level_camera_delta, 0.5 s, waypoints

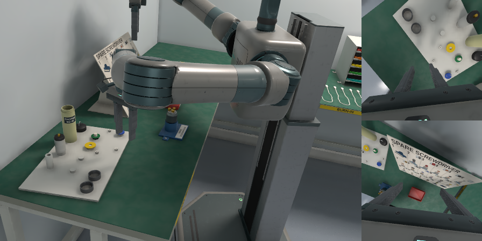R -170 375 1420, 0 100 0, -7 0 100, 128. L -140 590 931, 0 100 1, -81 0 59, 50. Camera 701, 4 49 87, 100 -8 0

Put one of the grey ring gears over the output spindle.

R500500499500500500500 L419554385499499501500
